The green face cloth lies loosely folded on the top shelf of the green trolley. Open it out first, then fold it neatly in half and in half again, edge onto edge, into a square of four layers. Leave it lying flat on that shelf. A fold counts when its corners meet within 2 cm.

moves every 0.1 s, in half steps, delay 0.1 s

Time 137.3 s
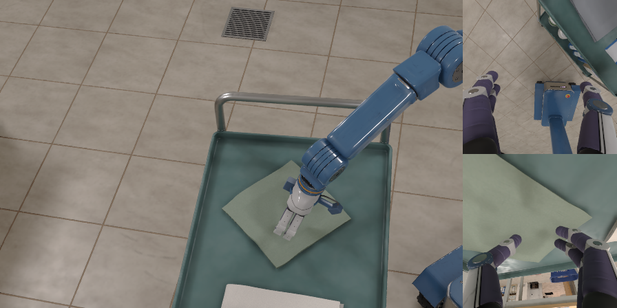C550 R505850499469595508467497406052t500463645i512532647m488531647e590765538 L586857405500600500447500585126t500575645i512426647m488426647e651760445

R486500546499464496500t500506499i500495499m500495499
R486500546499464496500t500518495i500487497m500486496
R486500544499464497500t500504499i500496499m500497499
R486500544499462497500t500496501i500503501m500505501
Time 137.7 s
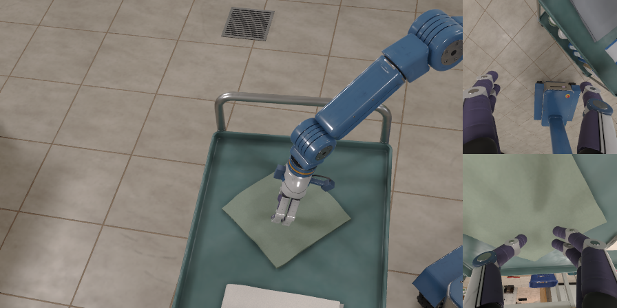C550 R501850507471596498493496400034t500474644i512526646m488524646e587762546 L586857405500600500447500585126t500575645i512426647m488426647e651760445

R486500544501464496500
R486500544501464496500
R488500545499464496500
R488500545499464497500
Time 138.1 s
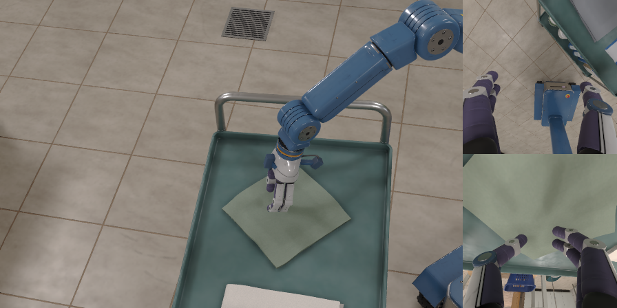C550 R497851515476596490521495402041t500470645i512528646m488528646e583763555 L586857405500600500447500585126t500575645i512426647m488426647e651760445

R488500547499464497500
R488500545499464497500
R491500542501468496500
R495500538501472496500
